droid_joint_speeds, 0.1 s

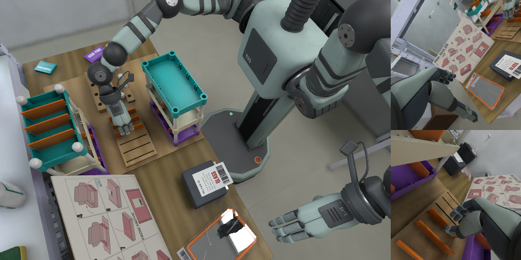R joints 107 5 42 52 9 -56 -93, 598 -10 873, -1 -1 -100, -6 100 -1, 21, tips 13 22 105, 18 56 105, 4 55 105, -10 56 102. L joints 160 -3 -86 109 -76 -30 -19, 341 447 1118, 0 0 -100, -100 0 0, 81, tips 13 10 103, 18 -89 104, 3 -89 105, -11 -90 102. Torso joints 651. Base. Camera 575 385 1576, -24 -37 -90, -91 41 8

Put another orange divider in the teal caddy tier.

[-0.02, -0.02, 0.00, -0.05, 0.00, -0.02, 0.00, 0.75, 0.000, 0.000, 0.000, 0.000, 0.000, 0.000, 0.000, 0.000, 0.000, 0.000, 0.000, 0.000, 0.00, 0.00, 0.01, -0.01, 0.00, 0.00, 0.01, 0.00, 0.000, 0.000, 0.000, 0.000, 0.000, 0.000, 0.000, 0.000, 0.000, 0.000, 0.000, 0.000, 0.000, 0.000, 0.000, 0.00]
